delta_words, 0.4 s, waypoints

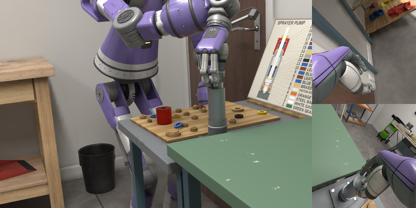R 140 184 1021, 0 100 -1, -54 -1 -84, 33, tips 13 21 124, 25 69 125, 6 70 125, -10 43 56. L 271 687 1701, 0 100 0, -61 0 79, 34, tips 15 -22 124, 21 -72 125, 4 -71 126, -12 -72 122. Base. Camera 1121, -2 22 97, 100 7 0

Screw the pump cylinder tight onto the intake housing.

R left 1 down 1 away 1 tipaway 1 ccw 50 tipleft 1 open 4t499499499i500503500m500502500r500500501 L right 0 open 1t500500500i500501500m500500500r500500500 B500500500
